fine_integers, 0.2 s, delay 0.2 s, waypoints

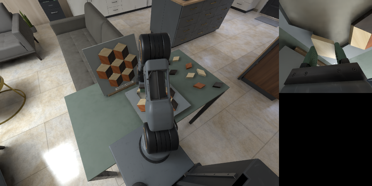R 442 -180 904, 0 -1 -100, -86 52 0, 51. Base. Camera 1 128 1600, 48 -31 -82, -54 -84 0
44171,-17984,90355,15423,-27310,48,5102,0,0,0

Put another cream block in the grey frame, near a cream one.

44171,-17984,88555,15660,-27236,97,4809,98,0,2
